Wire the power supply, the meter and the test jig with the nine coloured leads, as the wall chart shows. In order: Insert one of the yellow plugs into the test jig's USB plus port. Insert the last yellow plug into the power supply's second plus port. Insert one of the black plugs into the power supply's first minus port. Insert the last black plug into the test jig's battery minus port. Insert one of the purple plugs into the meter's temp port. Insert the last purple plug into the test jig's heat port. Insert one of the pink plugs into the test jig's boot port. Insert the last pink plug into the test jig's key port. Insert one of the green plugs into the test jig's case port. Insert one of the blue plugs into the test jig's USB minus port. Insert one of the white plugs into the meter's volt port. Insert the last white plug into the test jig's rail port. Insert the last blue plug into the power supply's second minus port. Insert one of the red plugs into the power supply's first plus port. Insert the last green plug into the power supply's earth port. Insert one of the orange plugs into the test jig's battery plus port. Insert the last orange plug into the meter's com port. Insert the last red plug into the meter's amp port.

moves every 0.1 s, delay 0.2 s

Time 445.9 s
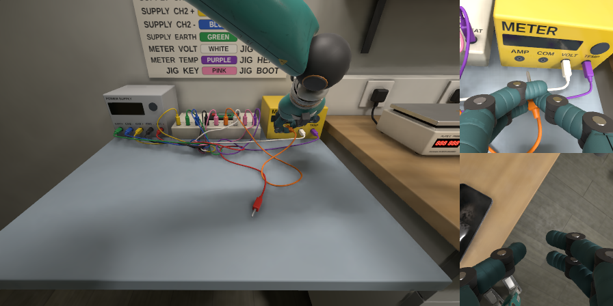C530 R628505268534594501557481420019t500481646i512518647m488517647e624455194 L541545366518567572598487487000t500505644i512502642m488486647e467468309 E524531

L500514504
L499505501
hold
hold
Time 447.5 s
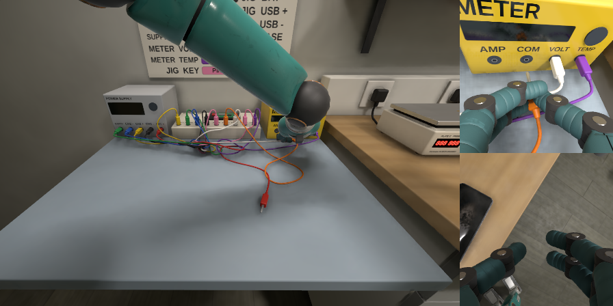C530 R628505268534594501557481420019t500481646i512518647m488517647e624455194 L545554370528560575596485476000t500506644i512502642m488487647e469478307 E524531

L500500506
L500501505
L500500505
L500500505
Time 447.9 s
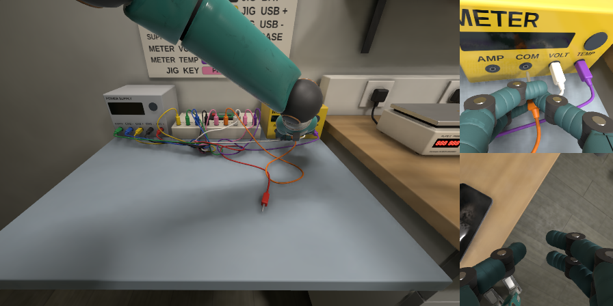C530 R628505268534594501557481420019t500481646i512518647m488517647e624455194 L546553373531560574595485473000t500505644i512502642m488486648e468478307 E524531

L499500505
L499501505
L499500505
L500500505
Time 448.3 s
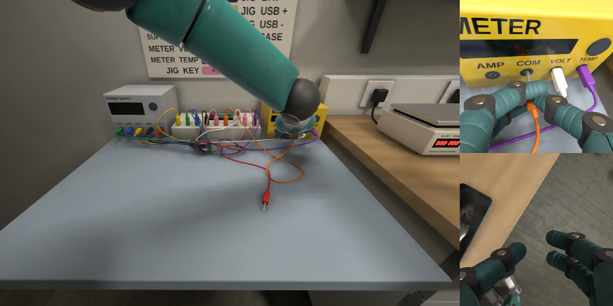C530 R628505268534594501557481420019t500481646i512518647m488517647e624455194 L546553375531560574595485473000t500504643i512502642m488486648e469479307 E524531

L500500505
hold
L500500500500500500500
hold
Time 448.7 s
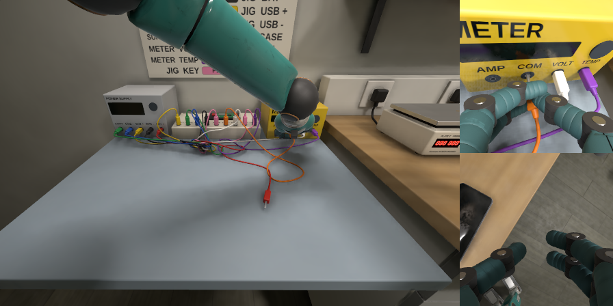C530 R628505268534594501557481420019t500481646i512518647m488517647e624455194 L546554376531560574595485473000t500504643i512502642m488486648e469479306 E524531

hold
hold
hold
hold
L500499501
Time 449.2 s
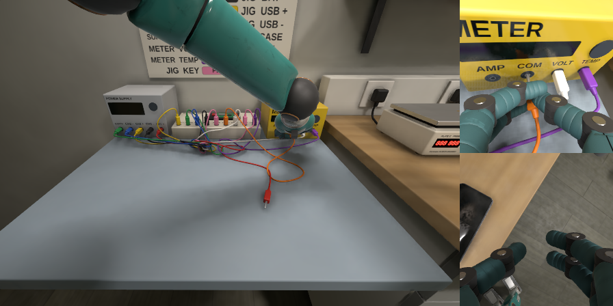C530 R628505268534594501557481420019t500481646i512518647m488517647e624455194 L546553376531560574595485473000t500504643i512502642m488486648e469479306 E524531

L501496504501500503500
L501496507501500506500
L501496508500500509500
L500496507500500509500
L500498507501500501500
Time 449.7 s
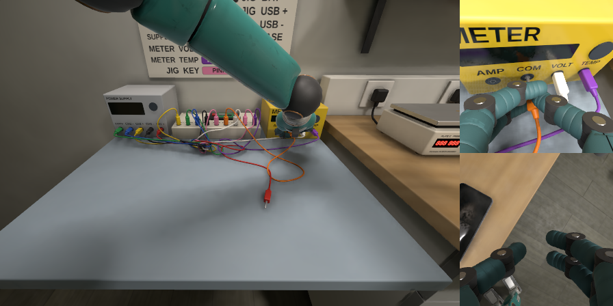C530 R628505268534594501557481420019t500481646i512518647m488517647e624455194 L546553377528561574596489473000t500504643i512502642m488486648e471479306 E524531

L499499509502500490500
L498500508501500483500
L498501508501500482500
L499500507501500492500
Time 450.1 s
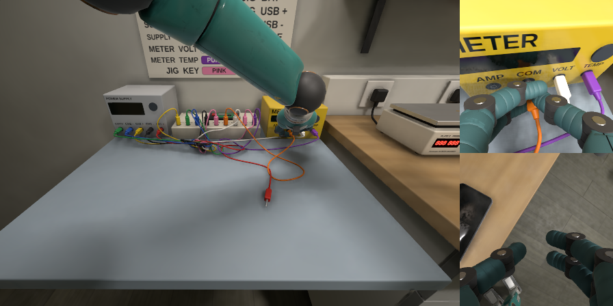C530 R628505268534594501557481420019t500481646i512518647m488517647e624455194 L546553378528562574596489473000t500504643i512502642m488486648e472480305 E524531

L501499506501501507500
L502497506501501516500
L502496506501500518500
L500497506501500508500
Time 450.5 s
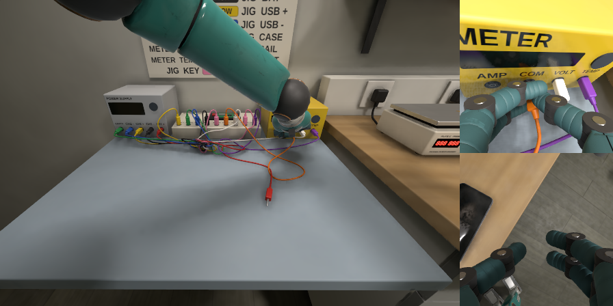C530 R628505268534594501557481420019t500481646i512518647m488517647e624455194 L546553378534559573594480473000t500504643i512502642m488486648e469480307 E524531

L498498507502500493500
L497498508502500484500
L496498508501500482500
L498498507501500492500
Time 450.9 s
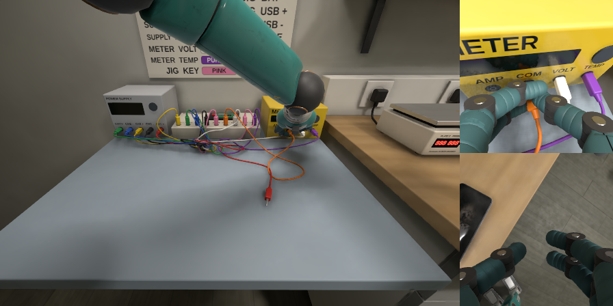C530 R628505268534594501557481420019t500481646i512518647m488517647e624455194 L546553378528562573596489473000t500504643i512502642m488486648e472479305 E524531

L501498506501500506500
L503497506501500516500
L503498506501500519500
L501498507502500508500
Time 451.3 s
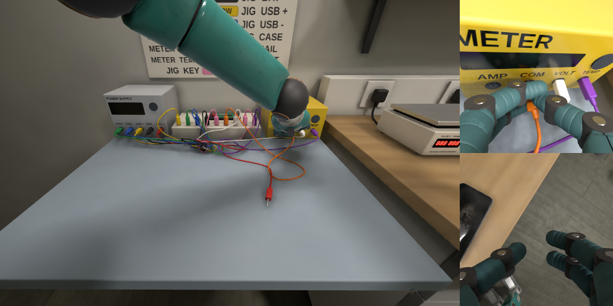C530 R628505268534594501557481420019t500481646i512518647m488517647e624455194 L546553379534559573594479473000t500504643i512502642m488486648e469480307 E524531

L499498507502500493500
L498498507501500489500
hold
hold
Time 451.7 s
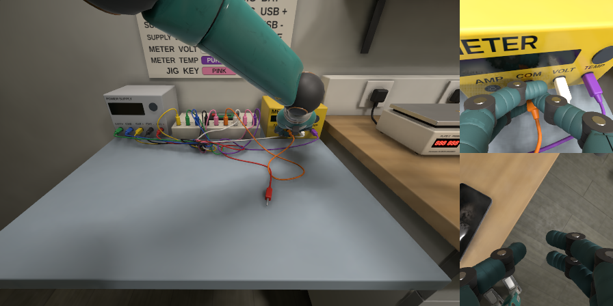C530 R628505268534594501557481420019t500481646i512518647m488517647e624455194 L546553379528562574596489473000t500504643i512502642m488485648e473480305 E524531

hold
L499498506
L498498507
hold
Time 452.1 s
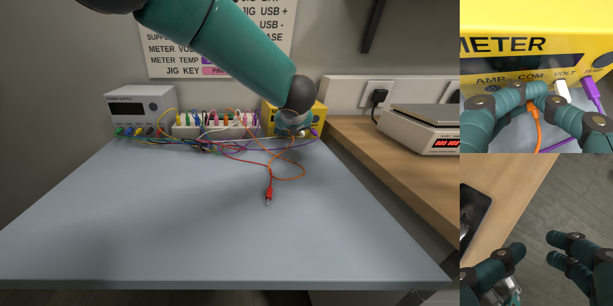C530 R628505268534594501557481420019t500481646i512518647m488517647e624455194 L546553379531561573595485473000t500504643i512502642m488485648e471479306 E524531

hold
hold
hold
L499499502
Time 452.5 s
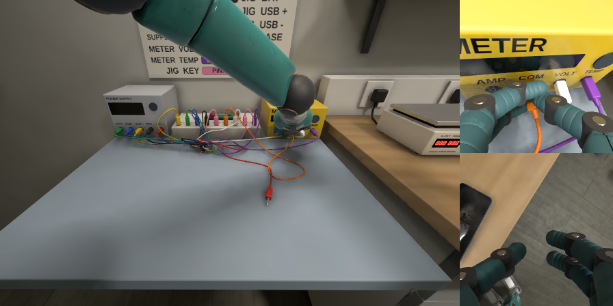C530 R628505268534594501557481420019t500481646i512518647m488517647e624455194 L546553379531561573595484473000t500504643i512502642m488486648e471479306 E524531

L499499498502500500500
L499499497
hold
hold
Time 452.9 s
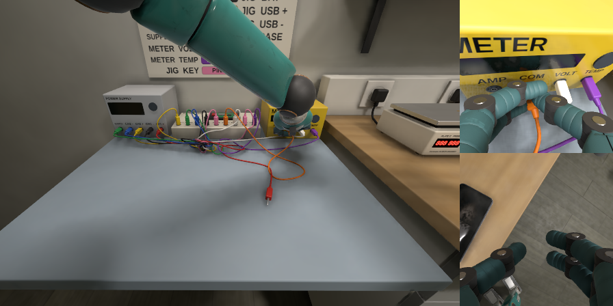C530 R628505268534594501557481420019t500481646i512518647m488517647e624455193 L545553379531560574595485473000t500504643i512502642m488486648e471479306 E524531

R499496499501500500500 L500499499
hold
hold
hold
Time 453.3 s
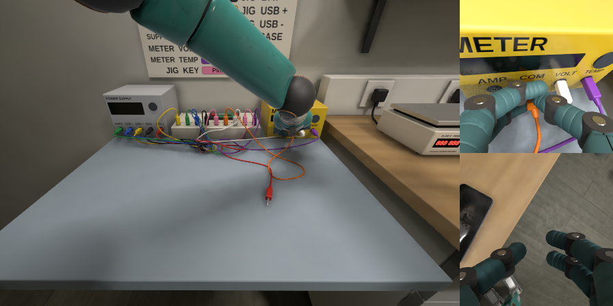C530 R628504268534594501557481420019t500481646i512518647m488517647e624455193 L545553379531560574595485473000t500504643i512502642m488486648e470479306 E524531

Lt500473481i500513492
Lt500479486i500508495m500526487
Lt500496496i500495501m500512494
Lt500511501i500483504m500500498
L500499499t500513502i500482504m500497499
Lt500513502m500496500
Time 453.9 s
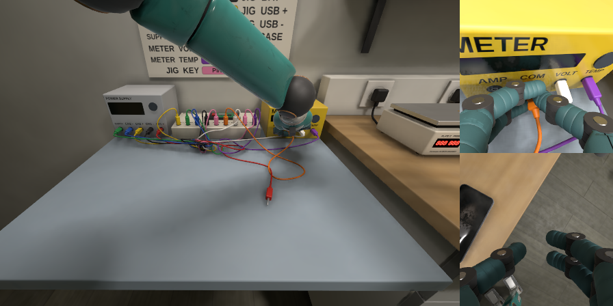C530 R628504268534594502557481420019t500481646i512518647m488517647e624454193 L545553379531560574595485473000t500507644i512499642m488486647e471479306 E524531

Lt500507502m500496500
Lt500502500i500496501m500498500
Lt500499500m500500499
Lm500501500
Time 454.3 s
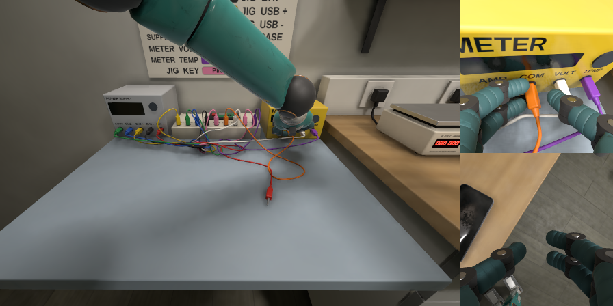C530 R628504268534594502557481420019t500481646i512518647m488517647e624454193 L545553379531559574595485473019t500520646i512485646m488482647e470479306 E524531

Li500497502
Li500496502
L499499500
L498491495499500500500
L495484487498499499500i500496501
L493479478491494495500i500500499
L491481472481487490500i500501499
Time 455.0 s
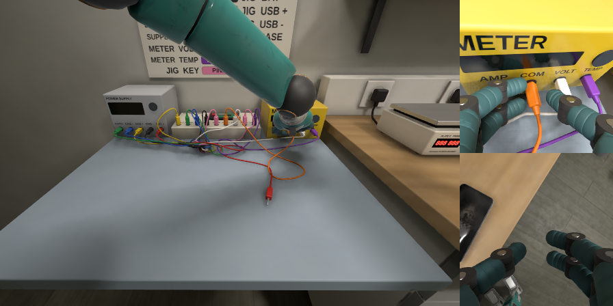C530 R628504268534594501557481420019t500481646i512518647m488517647e624454193 L545552378531560574595485473019t500518646i512482647m488483647e469477307 E524531

L491485471474481488500i500502499
L492493471471477488500
L492498470470475489500
L492499469471474491500
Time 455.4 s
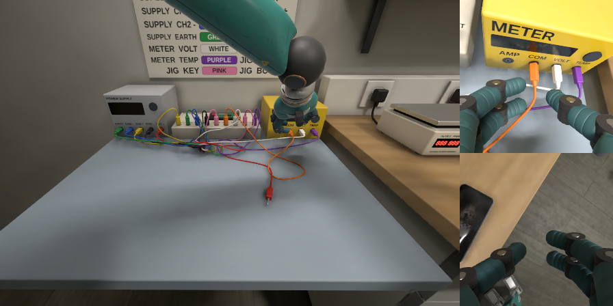C530 R628504268534594502557481420019t500481646i512518647m488517647e624454193 L541544367527572564595469495019t500518646i512482647m488483647e462467311 E524531

L491500467472472493500
L490501465473471495500e497498501
L489501464475471498500
L490499463476470500500
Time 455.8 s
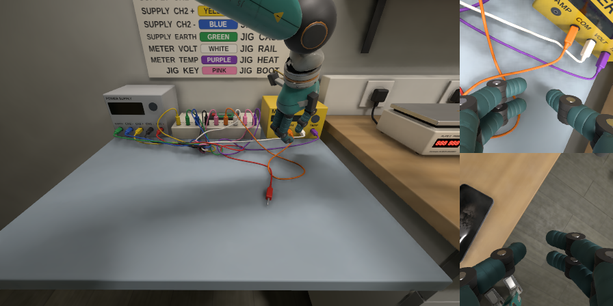C530 R628504268534594502557481420019t500481646i512518647m488517647e624454193 L537544353518591538582465545018t500518646i512482646m488483647e458465312 E524531

L490501462476470503500
L489501463477470505500
L489501464478470507500
L489501464479470509500
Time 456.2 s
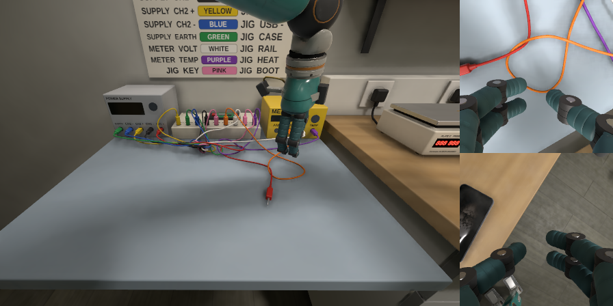C530 R628504268534594502557481420019t500481646i512518647m488517647e624454193 L532544337508599509553488584018t500518646i512482646m488483647e457465312 E524531

L490502463479469512500
L490502464480470514500
L491502466481471517500
L490502468482472519500
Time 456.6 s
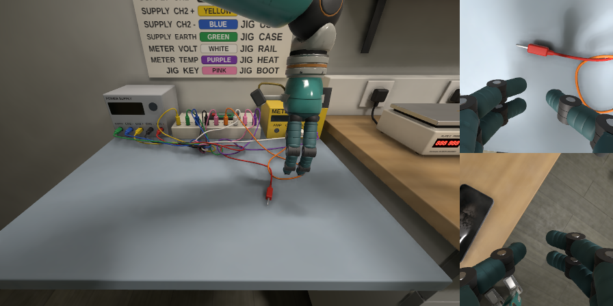C530 R628504268534594502557481420019t500481646i512518647m488517647e624454193 L527545320498598480509520597018t500518646i512482646m488483647e458468312 E524531

L491502469483472522500
L491502472483473524500
L493502476485476523500
L494502481487480522500
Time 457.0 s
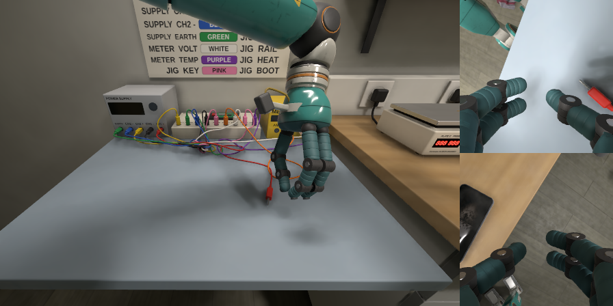C530 R628504268534594502557481420019t500481646i512518647m488517647e624454193 L522545306487587452460540582018t500518646i512482646m488483647e462473310 E524531

L496501488490485518500
L498501493493490513500
L500500497497495507500
L500501499499498503500
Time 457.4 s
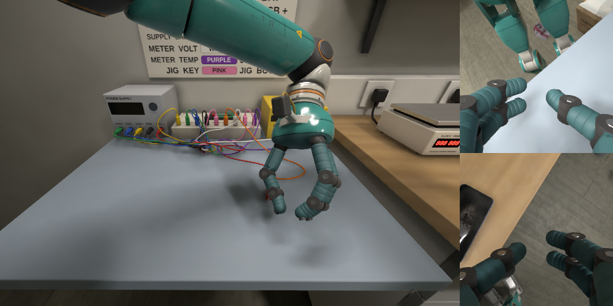C530 R628504268534594502557481420019t500481646i512518647m488517647e624454193 L520546297480570432426535557018t500518646i512482646m488483647e467480308 E524531

hold
hold
hold
B507503500
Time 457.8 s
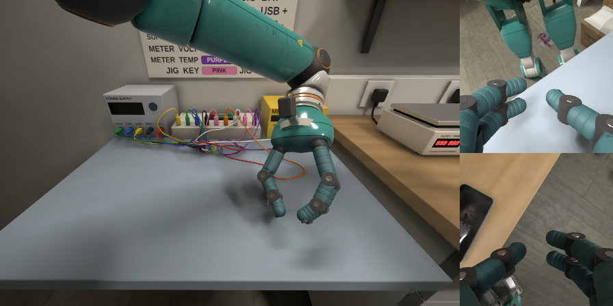C530 R628504268534594502557481420019t500481646i512518647m488517647e624454193 L519546296479567429421531552018t500518646i512482646m488483647e468481306 E524531

B519509501
B533516502
B543520503
B547521503
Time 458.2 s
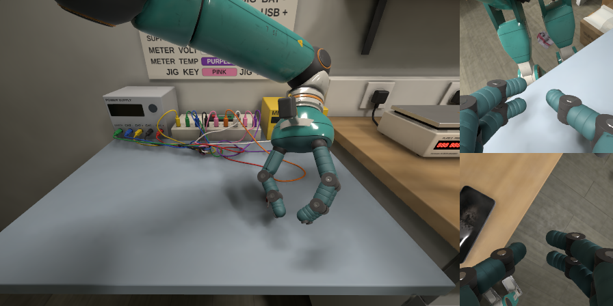C530 R628504268534594502556482420019t500481646i512518647m488517647e624455195 L520545296479567429421531553018t500518646i512482646m488483647e468482308 E524531

B542520503
B532515502
B517508501
hold
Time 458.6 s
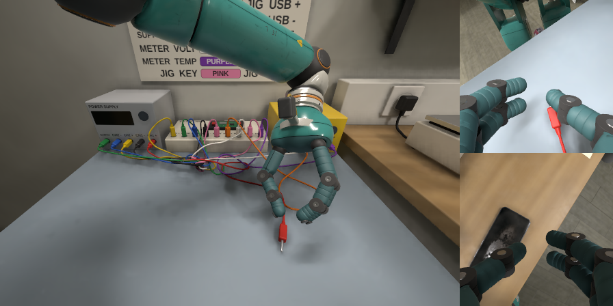C530 R628504268534594501557481420019t500481646i512518647m488517647e624454192 L519546296479567429421531552018t500518646i512482646m488483647e468481306 E524531

hold
hold
hold
hold
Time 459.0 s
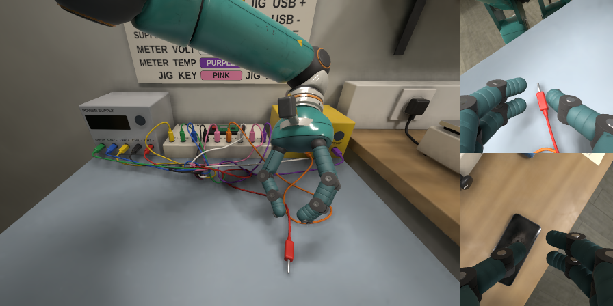C530 R628504268534594502556481420019t500481646i512518647m488517647e624454193 L519546296479567429421531553018t500518646i512482646m488483647e468481307 E524531

hold
hold
hold
hold
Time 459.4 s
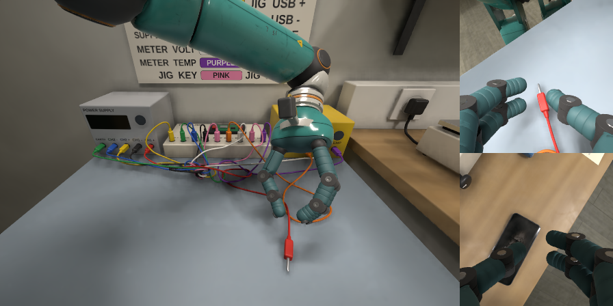C530 R628504268534594501557481420019t500481646i512518647m488517647e624454193 L519546296479567429421531553018t500518646i512482646m488483647e468481306 E524531

hold
E500510
E498534
E496563
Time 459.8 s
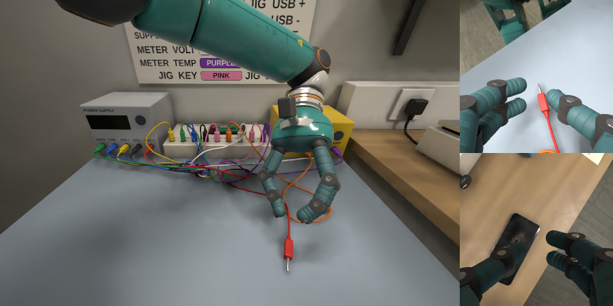C530 R628504268534594502557481420019t500481646i512518647m488517647e624454193 L519546296479567429421531553018t500518646i512482646m488483647e468481306 E524531

E495580
E496576
E497552
hold
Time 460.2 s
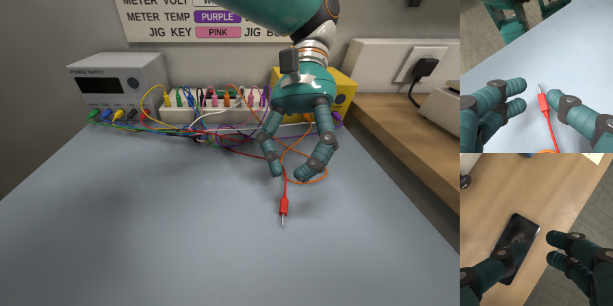C542 R628500271534594502557481420019t500481646i512518647m488517647e624451197 L519542299480567428420531552018t500518646i512482646m488483647e467478308 E523543

hold
hold
hold
hold
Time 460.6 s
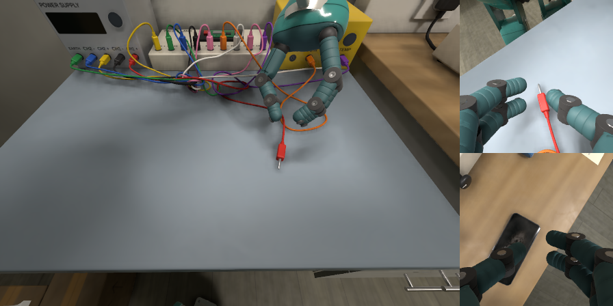C552 R627497275534594502558481421019t500481646i512518647m488517647e625448201 L518539302481567428420531551018t500518646i512482646m488483647e467475311 E523553

hold
L500502499
L499506499
L499512499
L500515500
L500510500
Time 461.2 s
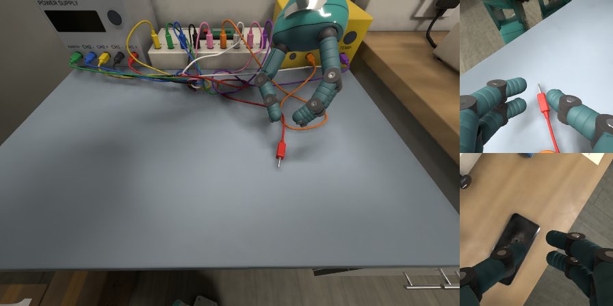C552 R627497275534594502558481421019t500481646i512518647m488517647e625448201 L518540301481567428420531551018t500518646i512482646m488483647e467475311 E523553

L500503500
hold
hold
L500501500
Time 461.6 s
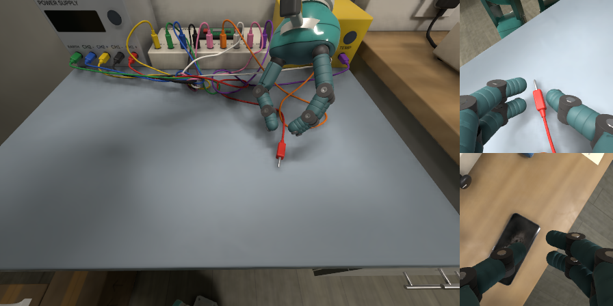C552 R627497275534594502558481421019t500481646i512518647m488517647e625448201 L518544301481567428420531551018t500518646i512482646m488483647e468478309 E523553

L500503499
L500504498
L501505498501501499500
L501506498
L500506498500501500500
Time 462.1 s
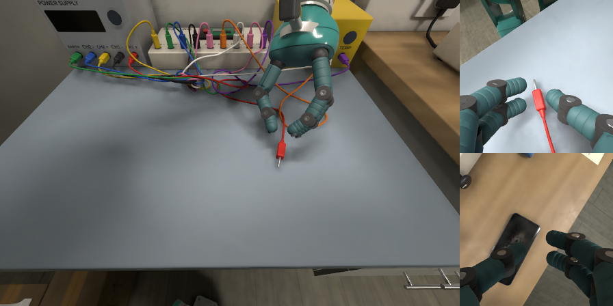C552 R627497275534594502558481421019t500481646i512518647m488517647e625448201 L518545301481567428420531551018t500518646i512482646m488483647e468478309 E523553

L500506499
L501505499
L501505498500501500500
L500505498
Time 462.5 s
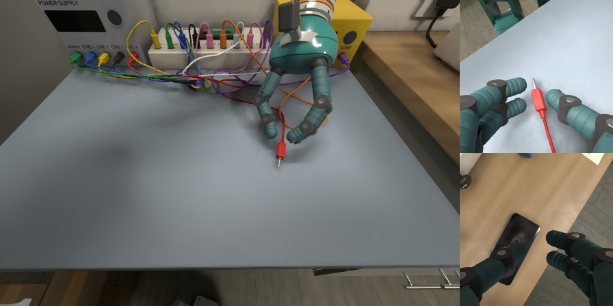C552 R627497275534594502558481421019t500481646i512518647m488517647e625448201 L518548300480567429421532552018t500518646i512482646m488483647e469480308 E523553

L500506499
L500506500
L500505500
L500505500
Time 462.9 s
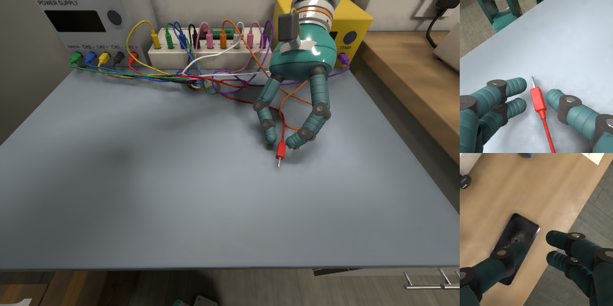C552 R627497275534594502558481421019t500481646i512518647m488517647e625448201 L518550300479567429421532553018t500518646i512482646m488483647e470481307 E523553

L500506500
L500506500
L500500500
L501498500
